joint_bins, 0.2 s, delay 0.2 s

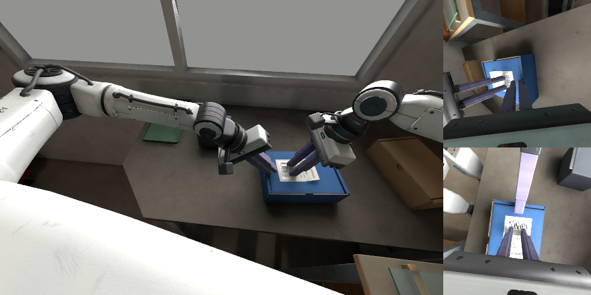R joints 86 40 -94 101 96 -73 -47, 447 -111 835, -5 25 -97, 96 27 2, 22. L joints 79 36 -98 114 70 -39 -81, 424 -45 835, 18 -64 -75, -20 72 -66, 8. Torso joints 311. Base. Head 17 53. Camera 138 22 1272, 58 18 -79, 30 -96 0

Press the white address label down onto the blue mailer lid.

130 125 126 128 128 130 131 44 128 128 128 128 128 128 128 20 128 128 128 128 128 128
